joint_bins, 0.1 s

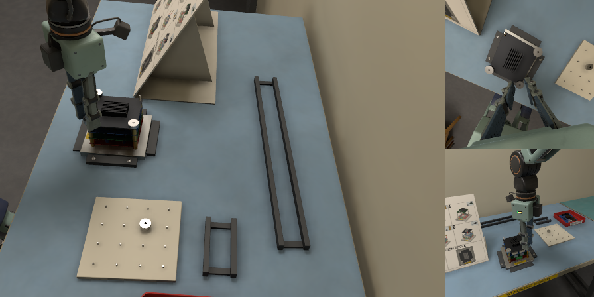R joints -10 2 7 120 0 58 -25, 376 103 99, 0 0 -100, 67 -74 0, 27. Torso joints 225. Base. Camera 585 -499 675, 6 68 -73, 100 1 9

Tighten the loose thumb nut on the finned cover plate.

129 128 129 128 128 128 88 51 128 128 128 128
